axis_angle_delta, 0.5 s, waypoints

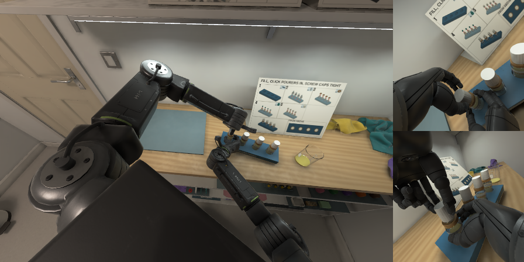R 545 133 908, 73 51 -45, 57 -82 0, 29, tips 12 17 104, 21 58 105, 5 59 105, -8 36 47, -18 35 43. L 549 138 962, 0 0 -100, -96 -29 1, 32, tips 12 -17 104, 20 -61 105, 5 -62 105, -8 -34 55, -18 -32 50. Base. Head 36 52. Camera 115 45 1481, 50 36 -79, 59 -81 0

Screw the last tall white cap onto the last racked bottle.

right position: 0.0 0.0 0.0; gripper: 1.4; thumb: 0.2 3.0 -1.0; index: -0.3 -1.4 -0.5; middle: 0.0 -1.4 -0.6; ring: 0.0 0.0 0.0; little: 0.0 0.0 0.0
left position: 0.0 0.0 -0.1; rotation: -0.38 0.26 -0.89 0.5; gripper: 2.3; thumb: 0.0 -0.5 0.0; index: 0.0 0.5 0.0; middle: 0.0 0.5 0.0; ring: 0.0 0.0 0.0; little: 0.0 0.0 0.0
base: 0.0 0.0 0.0
